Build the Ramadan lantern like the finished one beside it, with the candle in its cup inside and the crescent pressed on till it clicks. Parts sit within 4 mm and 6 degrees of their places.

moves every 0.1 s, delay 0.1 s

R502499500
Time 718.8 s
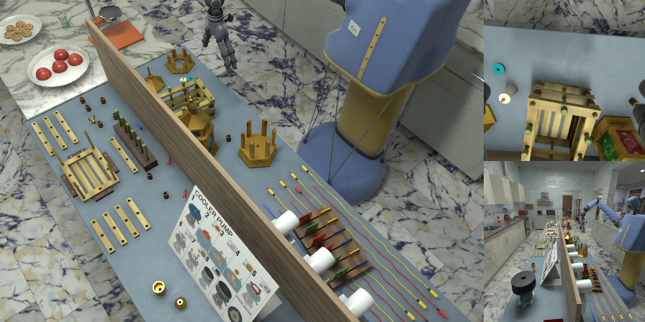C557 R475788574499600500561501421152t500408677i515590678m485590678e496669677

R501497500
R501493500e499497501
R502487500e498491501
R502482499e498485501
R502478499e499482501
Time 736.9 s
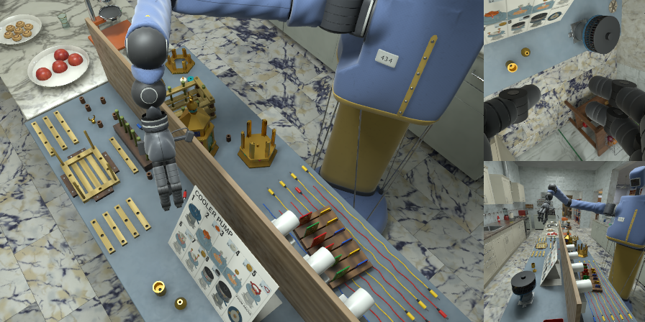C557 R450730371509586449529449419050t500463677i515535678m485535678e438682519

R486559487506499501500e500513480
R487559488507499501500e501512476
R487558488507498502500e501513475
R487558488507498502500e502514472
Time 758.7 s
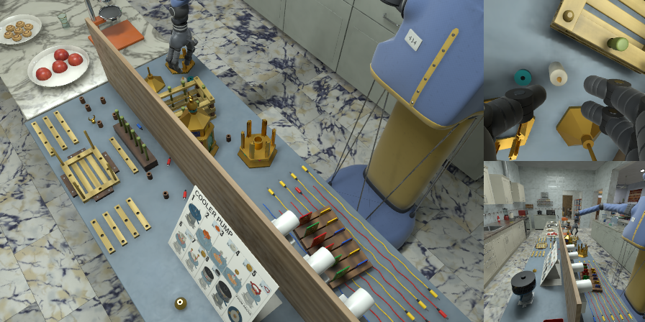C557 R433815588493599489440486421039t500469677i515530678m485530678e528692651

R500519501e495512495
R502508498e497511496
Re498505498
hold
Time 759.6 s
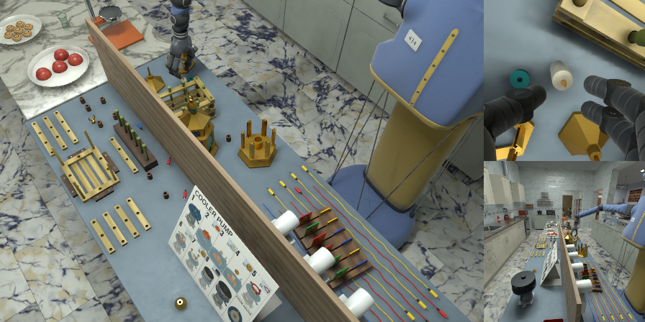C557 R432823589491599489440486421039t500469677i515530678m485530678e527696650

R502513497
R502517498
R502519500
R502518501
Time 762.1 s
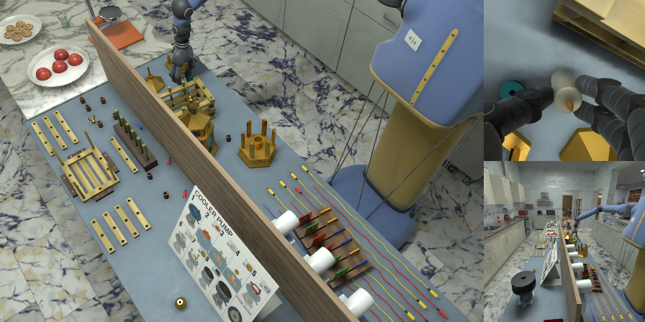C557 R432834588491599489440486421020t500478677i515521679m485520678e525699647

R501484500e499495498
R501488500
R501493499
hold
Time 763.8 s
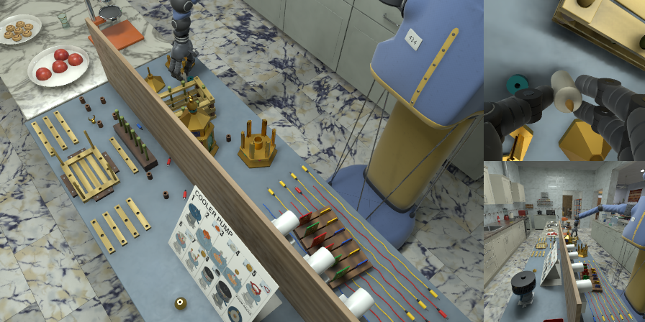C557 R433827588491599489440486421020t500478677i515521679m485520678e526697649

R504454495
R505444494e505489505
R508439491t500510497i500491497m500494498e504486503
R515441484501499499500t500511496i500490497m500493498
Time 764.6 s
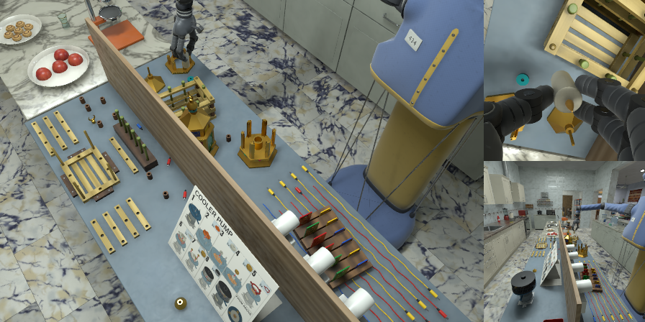C557 R445788574491599489446486417019t500479677i515520679m485520678e532690655

R545497452500488499500e492492490
R545499452500487499500
R545500452500487498500
R544499452499486498500
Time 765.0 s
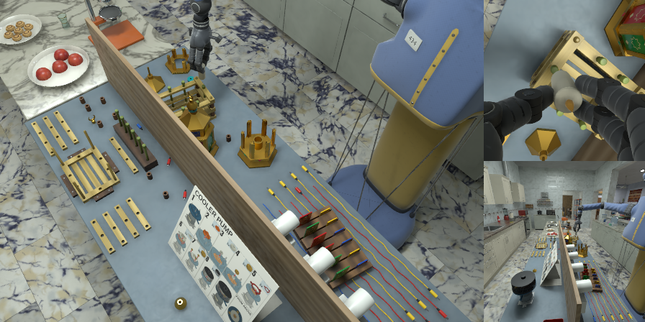C557 R463788554494599488461487409019t500479677i515520679m485520678e528687650

R545500452499486499500e486493482
R545501452499486499500
R545501452499486499500
R545502452500487499500
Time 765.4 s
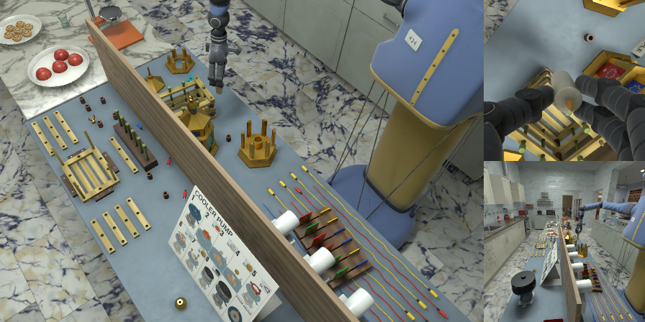C557 R481788533497599487481487403019t500479677i515520679m485520678e521684641

R545502452500487499500e479492468
R544505453499488499500e480492466
R544508454499489499500e479496461
R544513455499491499500e479500459
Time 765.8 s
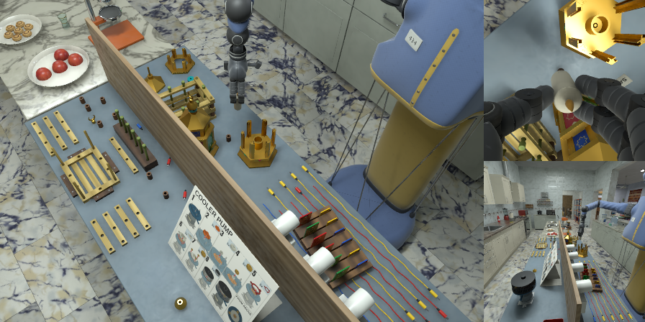C557 R497790515499599487497487401019t500479677i515520679m485520678e513680629

R541519457499494499500e480502457
R531529469500496499500
R519534481
R509530492
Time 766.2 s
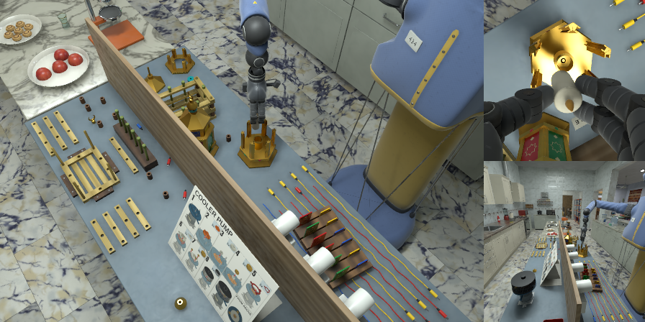C557 R513801497501599488507488401019t500479677i515520679m485520678e502683607

R504520498
R502509501
R502501500499500500500
hold
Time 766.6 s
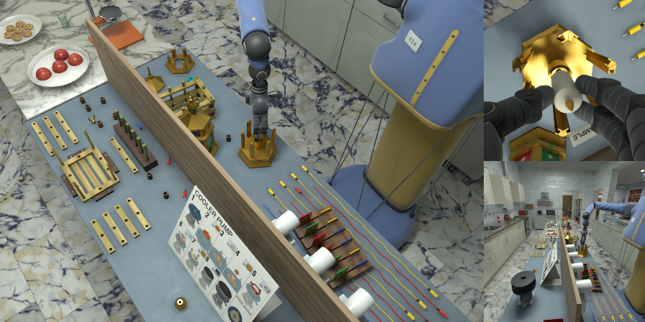C557 R515809496501599487507487401019t500479677i515520679m485520678e501687606

hold
hold
hold
R501499500
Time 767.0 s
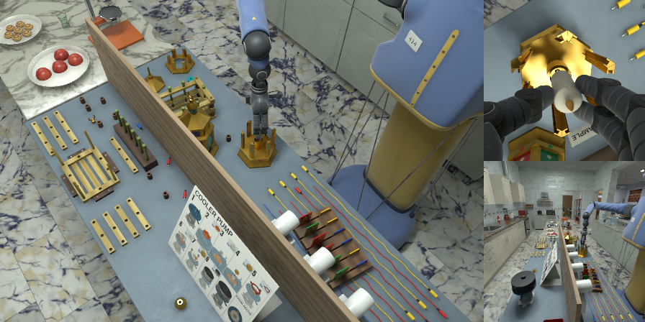C557 R515808495502599487507487401019t500479677i515520679m485520678e501687606

R501499500
R501499500
hold
hold
R501503500
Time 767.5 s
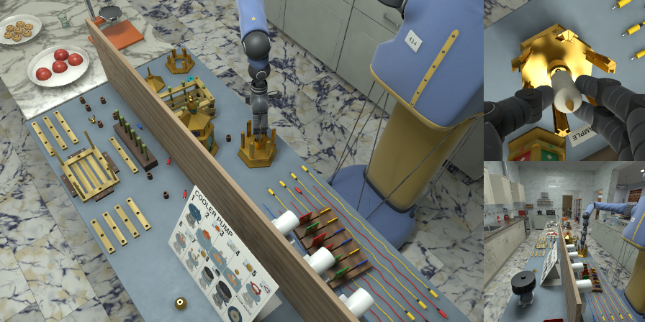C557 R514809495502599487507487401019t500479677i515520679m485520678e501687606

R502507500500500501500
R502507500
R502505500
R501505500
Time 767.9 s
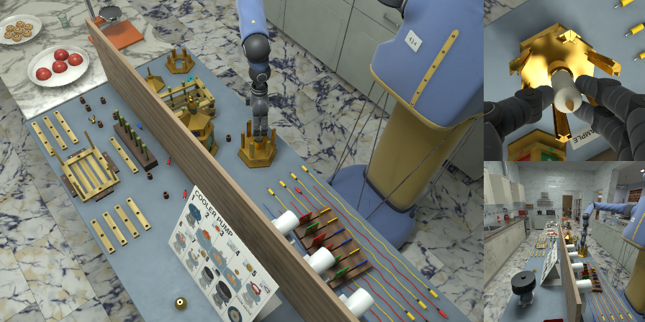C557 R515812496501599487507487401019t500479677i515520679m485520678e501689606

R501504499
R501502499
Re500499502
hold
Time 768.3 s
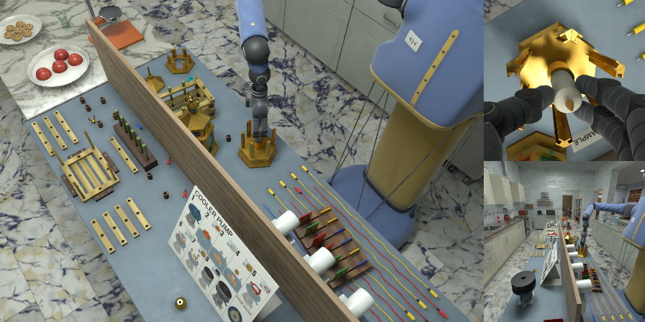C557 R514814495501599487507487401019t500479677i515520679m485520678e501690605

hold
R502499500
hold
hold
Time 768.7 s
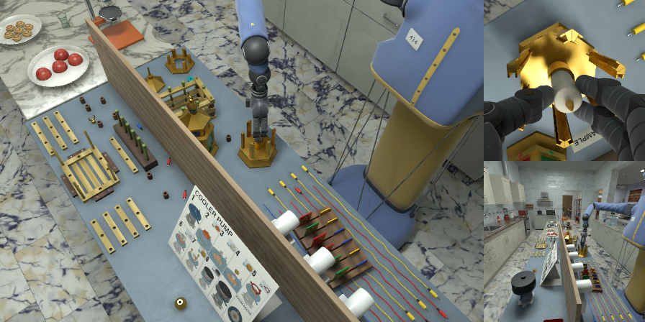C557 R514814495501599487507487401019t500479677i515520679m485520678e501689605

R502497499
hold
hold
hold
R501502500
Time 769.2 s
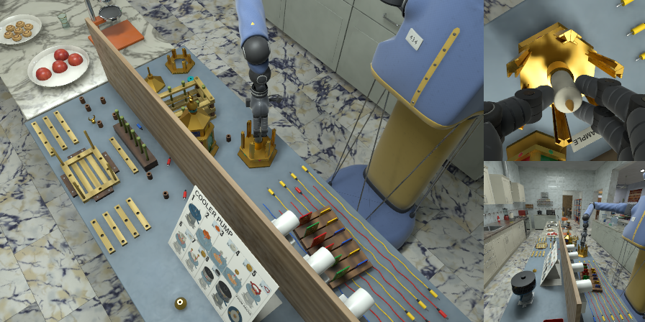C557 R515813495501599487507487401019t500479677i515520679m485520678e501689605

R501506500
R501510500
R501512500
R502510500
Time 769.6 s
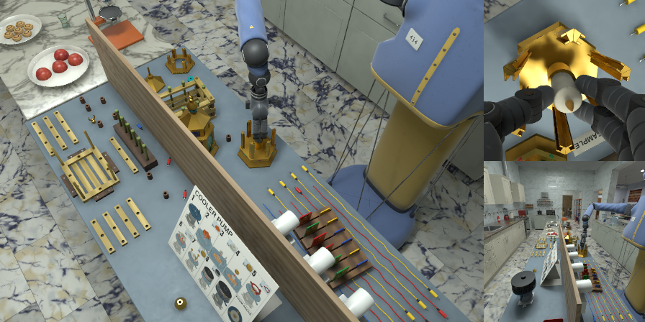C557 R514818495501599487507487401019t500479677i515520679m485520678e500691604

R502507500t500508497i500492497m500495498
Rt500503499i500497499m500498499
Rt500499500i500501500m500501500
Rt500498500i500502500m500502500
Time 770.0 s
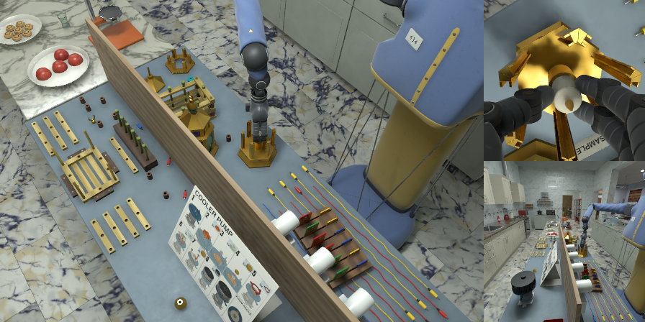C557 R514820495501599487507487401021t500477677i515521679m485521678e500693604

Rt500497500i500503500m500503500
Rt500496500i500504500m500504500
hold
hold
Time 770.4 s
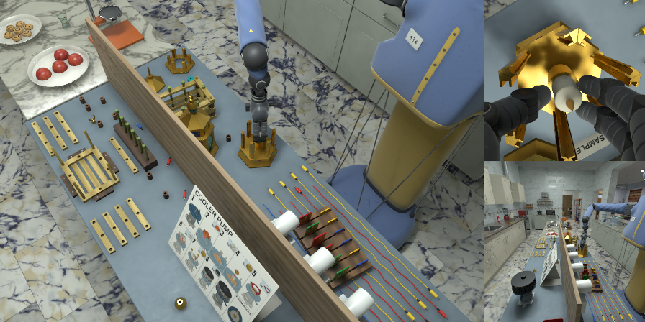C557 R514820495501599487507487401030t500473677i515526679m485525678e500693604

hold
Ri500500499
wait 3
R502499499
R502500499
hold
hold
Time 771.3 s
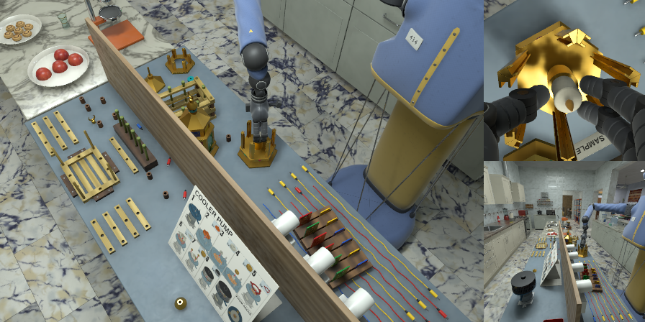C557 R514820495501599487507487401030t500473677i515525678m485526678e500693604

R501499500
hold
R501497500
R502491500
R502484499
R502478499e502489505
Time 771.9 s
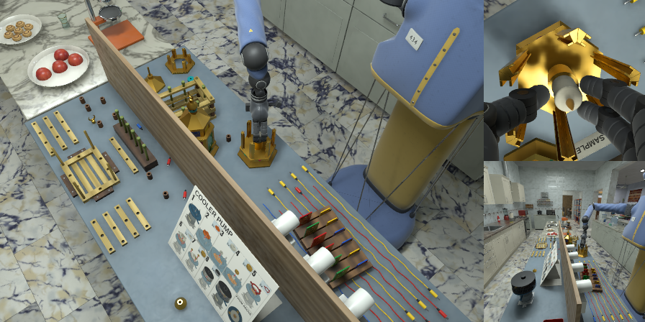C557 R514819495501599487507487401030t500473677i515525678m485526678e500692605

R502475499t500505499i500496500m500496500e503487508
R502473497500499500500t500506499i500495500m500495500e503487505
R504472493t500505500e501487499
R511475476500498500500t500502500i500499500m500499500e494486478
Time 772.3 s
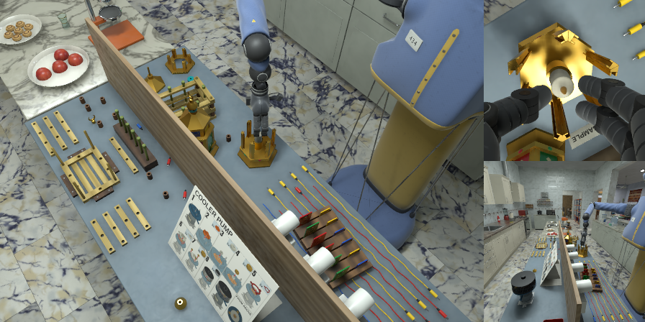C557 R515807495501599486508486401022t500477676i515522678m485522678e501685605

R520484460501497500500t500505499i500497499m500497499e487490457
R524490449502495500500t500502500i500499500m500499500e485492442
R526494445502493500500t500504498i500496499m500496499e487494437
R527499446501492500500t500498501i500500501m500500501e492497433
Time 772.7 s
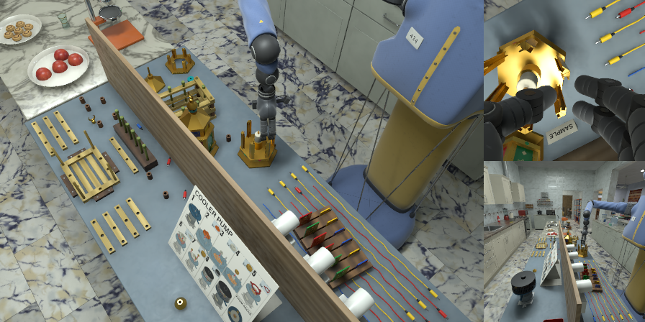C557 R522801477502599488514488402017t500481676i515520678m485520678e495681580

R527502447501492500500t500498501
R527505447501492501500
R527506446501491501500e501505431
R527507446501491501500e504505434
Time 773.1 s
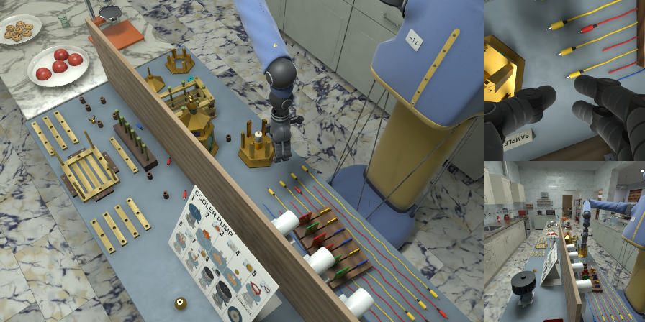C557 R533803453502600491526491404018t500479677i515520678m485520678e493681550

R527507446501491501500e508505435
R527508446501492500500e511508437
R527507446501493500500e514506439
R527508447500494501500e517507441
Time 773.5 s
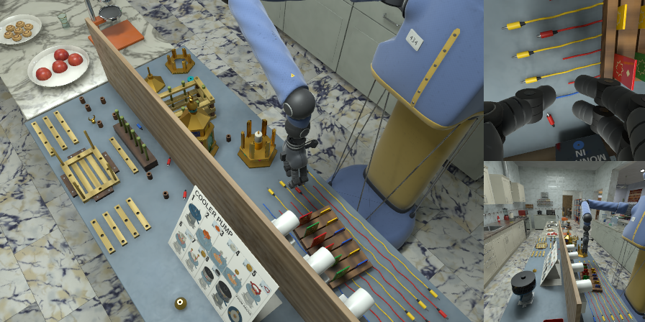C557 R542807432503600494537493407018t500479677i515520678m485520678e496682527

R526509449500495501500
R521515458500496501500
R515521470
R508521485499499500500
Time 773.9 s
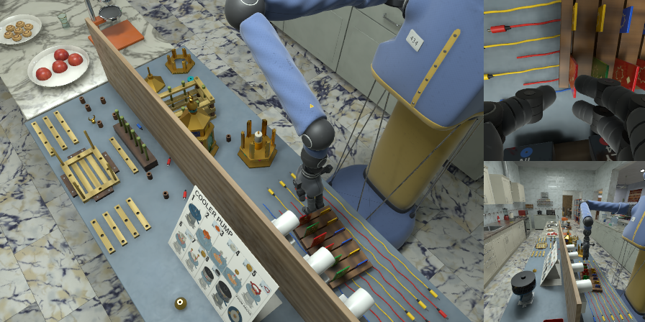C557 R552812411503600496544495410018t500479677i515520678m485520678e504686502

R503516496
R501508501
hold
hold
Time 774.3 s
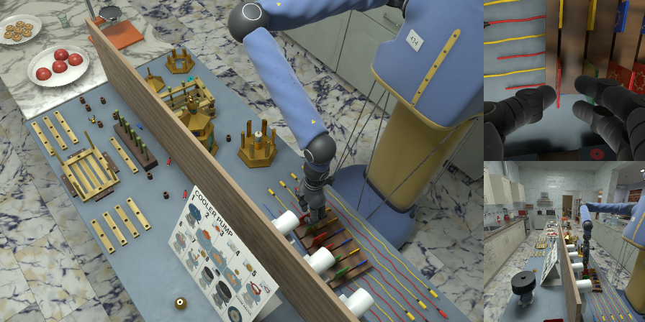C557 R554819407503600495545494411018t500479677i515520678m485520678e505692498

hold
R500502501
R499506502e499504502
R500511503500501501500e500506499
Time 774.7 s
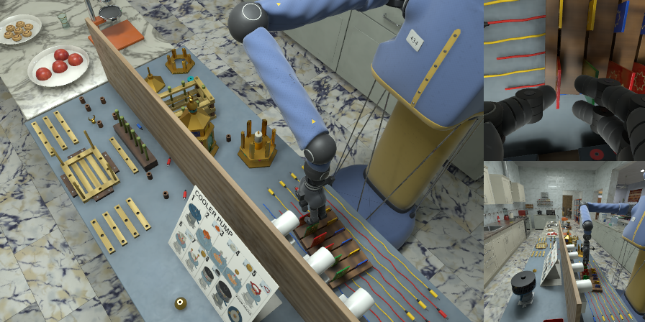C557 R554820407503600495545494411018t500479677i515520678m485520678e505693498

R501513502
R501510500
R502509500
hold
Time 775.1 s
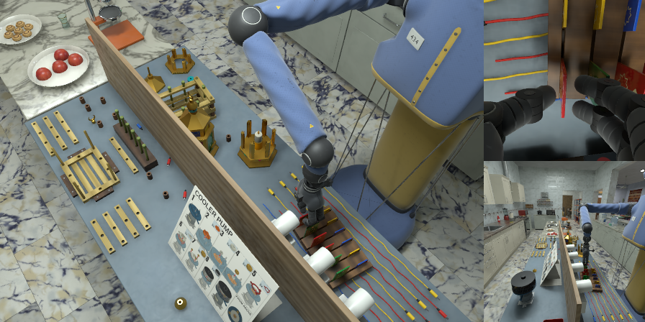C557 R553825408502600495544495410018t500479677i515520678m485520678e505695498

hold
Rt500505500i500495500m500495500
Ri500494500m500494500
Rt500506500i500494500m500494500
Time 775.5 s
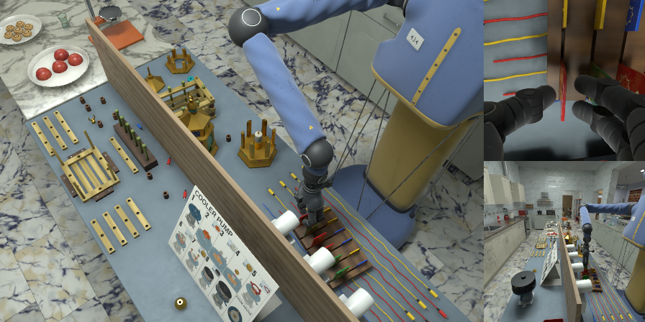C557 R553826408502600495544495410014t500482677i515518679m485518679e505696498

Rt500505500i500494500m500494500
Rt500505500i500494500m500494500
Rt500505500i500494500m500494500
Rt500502499i500498499m500498499
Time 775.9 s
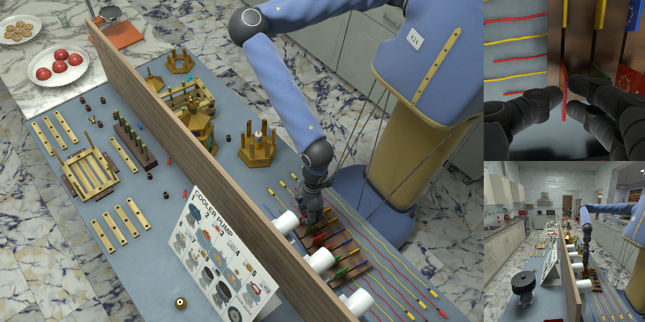C557 R553826408502600495544495410002t500487677i515511679m485511679e505696498

Rt500506496i500495497m500495497
Rt500511495i500492496m500492496
R501496499t500512495i500492496m500491496
R501492500i500492496
R501486500
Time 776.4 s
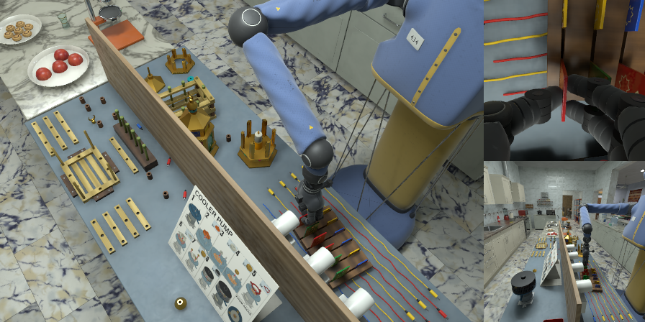C557 R553825408502600495544495410000t500489676i515510678m485510678e505696498

R501483500
R501485499
R501489499
hold
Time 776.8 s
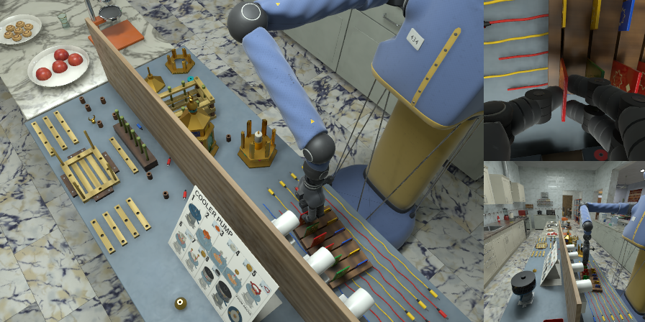C557 R553820408502600495544495410000t500489676i515510678m485510678e505692499

R502498500
R502499500
hold
R501497500
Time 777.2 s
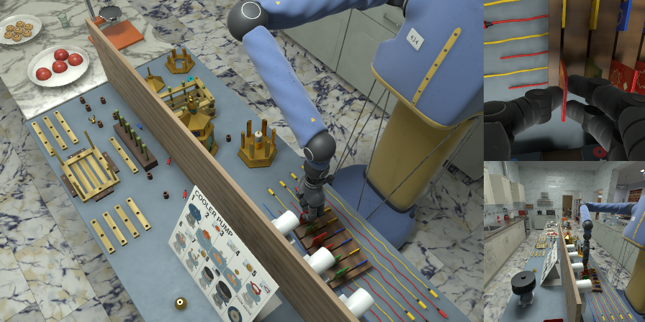C557 R553818408502600495544495410000t500489676i515510678m485510678e505691499

R501490501e499493503
R499482503e498488506
R493475515500501500500e493484519
R486471529500503500500e487480535
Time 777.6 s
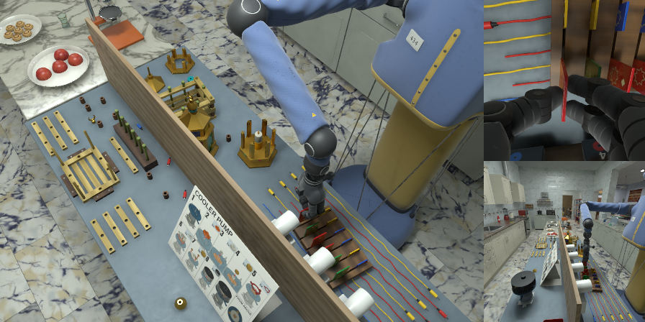C557 R552812411502600495543495410000t500489676i515510678m485510678e503686503

R479472542500506500500e483482549
R474473548500507500500e482483558
R472475551500508499500e484487562
R473476552501509499500e487487563
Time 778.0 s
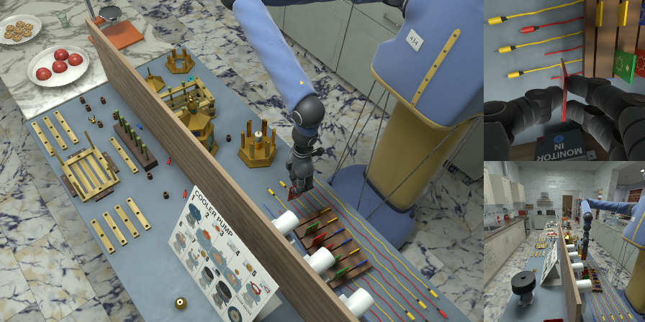C557 R541800431501600493534493406000t500489676i515510678m485510678e497678527

R473476552501510500500e491486563
R473476551501510501500e494487564
R473476551501510500500e497487566
R473476552501510500500
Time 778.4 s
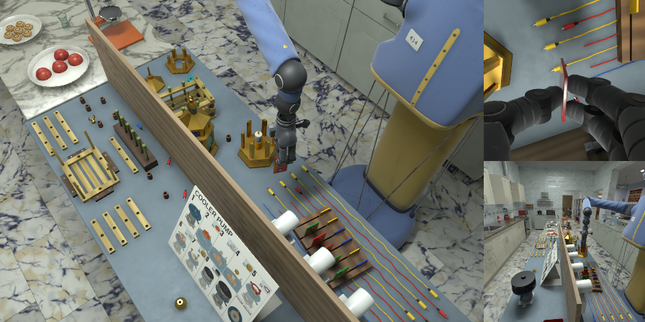C557 R531792451500600493522493403000t500489676i515510678m485510678e494673548

R472476552501508500500
R473479550501507500500e507493563
R477491543501505501500
R484505532501503501500
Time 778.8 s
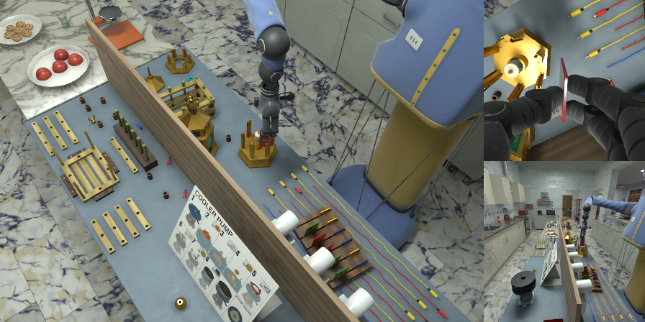C557 R518783476499600493509493401000t500489676i515510678m485510678e497669582

R492514517
R498515505
R501509499
hold
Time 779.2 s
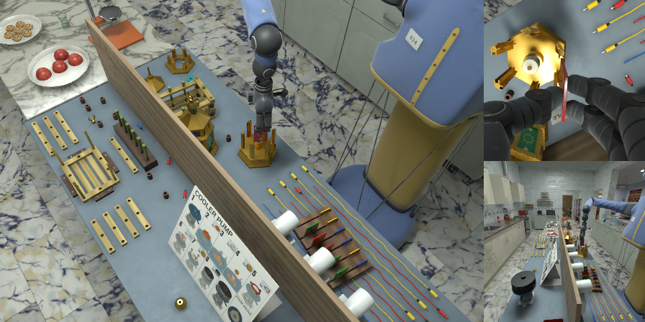C557 R515789480499600494508494401000t500489676i515510678m485510678e497673586

hold
hold
R502501500500501500500
R501503500
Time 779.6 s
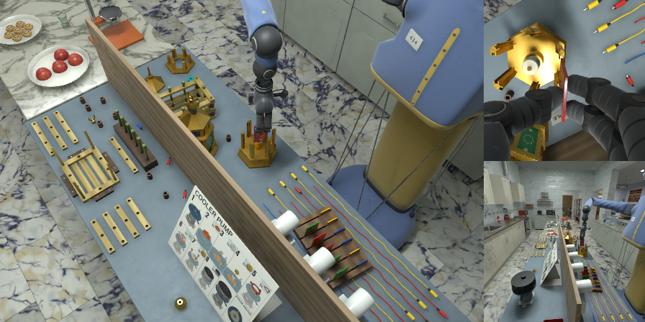C557 R516789481499600494508494401000t500489676i515510678m485510678e497673586

R501504500
R502504500
R502504499
R502503499
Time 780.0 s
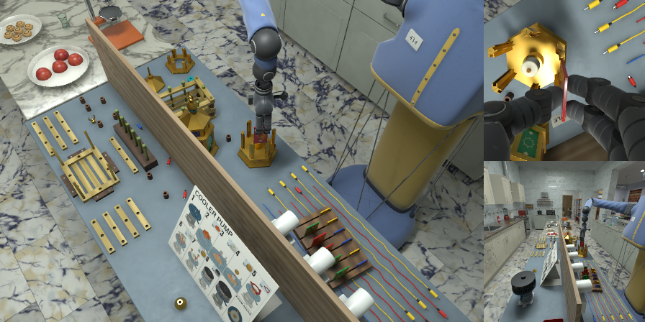C557 R516791481499600494507494400000t500489676i515510678m485510678e497675586

R502502500
hold
hold
hold
R501503499e500501500
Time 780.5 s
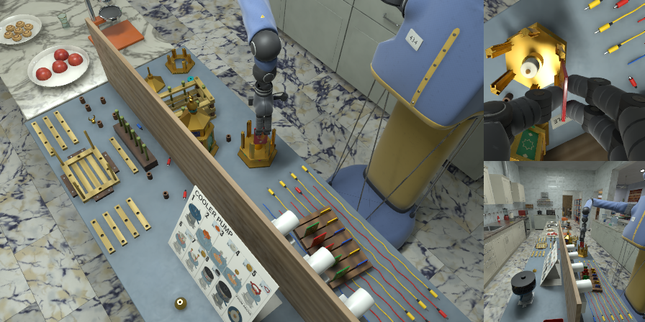C557 R516792481499600494508494400000t500489676i515510678m485510678e497676586

R501510499e499505499
R501518500e498511499
R502524500
R501527500
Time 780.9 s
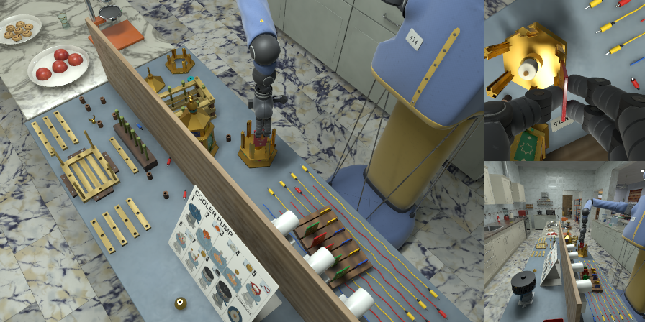C557 R516797481499600494508494400000t500489676i515510678m485510678e496677585

R501527500
R501526500
R502524500t500508496i500494498m500493497e498514499
R502518500t500503499i500498499m500498499
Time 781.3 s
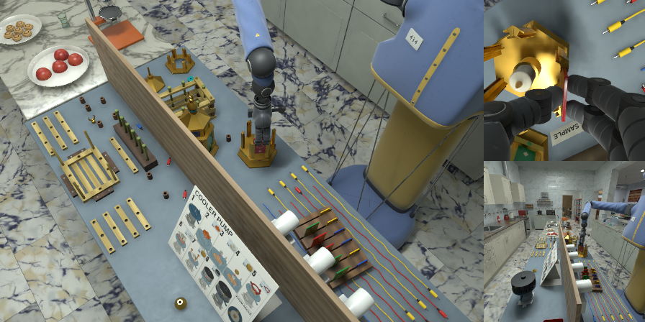C557 R515811481500600494507494400000t500489676i515510678m485510678e495686582

R502511500t500499500i500501500m500501500
R502506500t500498500i500502500m500502500
Rt500497500i500503500m500503500
Rt500496500i500504500m500504500
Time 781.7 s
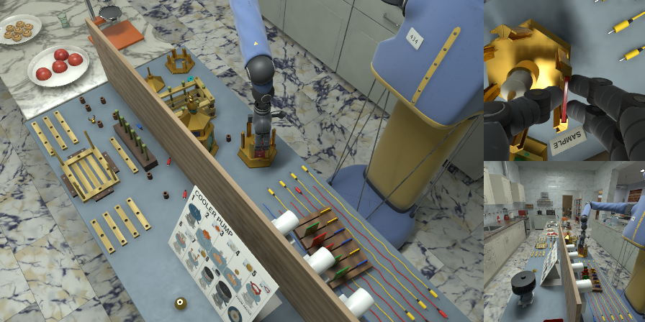C557 R516816480499600494508494400003t500487676i515513678m485513678e494688582

Rt500495500i500505500m500505500
Rt500496500i500503500
R501497500
R501490500
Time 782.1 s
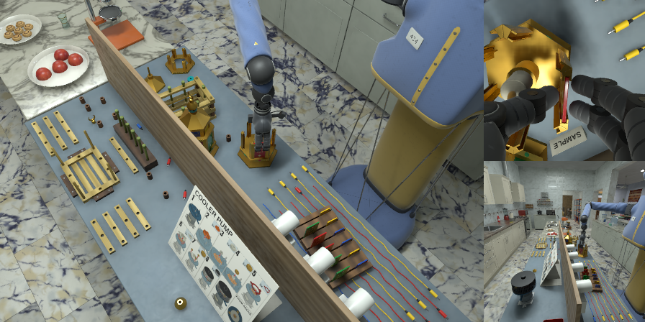C557 R516816481499600494508494400013t500482676i515517678m485517678e494688582

R502483499t500497500i500502500m500502500
R504476494
R507473487500499500500t500498500i500502500
R517481470500497500500e498488468
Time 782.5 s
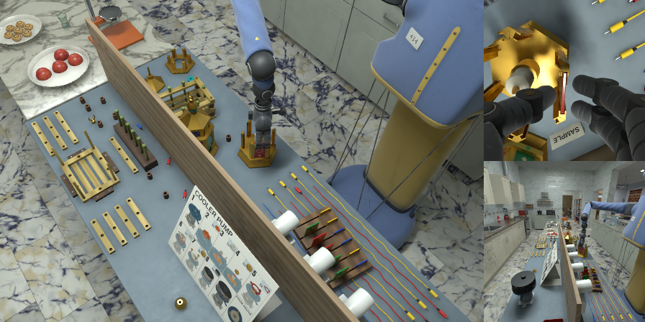C557 R516810480499600493508493401017t500479676i515518678m485519678e495685582

R526493454501495500500e495494447
R530500445501493500500e496501437
R531502444500492500500e499502438
R532503445500492500500e502505438
